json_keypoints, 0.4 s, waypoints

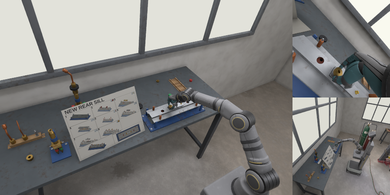R 674 65 96, 1 3 -100, 100 -1 1, 16, tips 13 20 105, 12 59 105, 5 38 57. Base. Camera 8 671 960, 63 -39 -67, -47 -88 7
{"arm": {"points": [672.9, 61.3, 215.7, 655.9, 65.0, 95.6, 692.0, 64.4, 95.9], "thumb": [12.5, 19.7, 104.9], "index": [12.2, 59.0, 105.2], "middle": [5.3, 37.9, 57.2]}, "base": [0.0, 0.0, 0.000]}

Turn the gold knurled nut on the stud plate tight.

{"arm": {"points": [673.0, 61.2, 215.7, 661.3, 64.7, 95.6, 686.8, 64.3, 95.8], "thumb": [-2.9, 27.7, 104.5], "index": [26.9, 51.6, 104.8], "middle": [5.2, 37.8, 57.3]}}
